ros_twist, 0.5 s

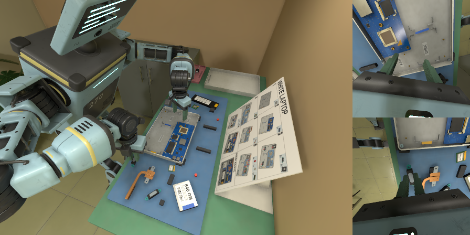R 391 -215 64, 0 -1 -100, 99 17 0, 14. L 478 91 59, 2 1 -100, -86 51 -1, 66. Base. Camera 666 -494 646, -24 67 -71, 94 34 1

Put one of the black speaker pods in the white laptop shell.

right_twist: {linear: {x: -0.009, y: 0.174, z: -0.001}, angular: {x: 0.00, y: 0.00, z: -0.24}}
right_gripper: {position: 0.007}
left_twist: {linear: {x: -0.089, y: 0.191, z: 0.004}, angular: {x: 0.02, y: -0.02, z: 1.45}}
left_gripper: {position: 0.066}
cmd_vel: {linear: {x: 0.000, y: 0.000}, angular: {z: 0.000}}
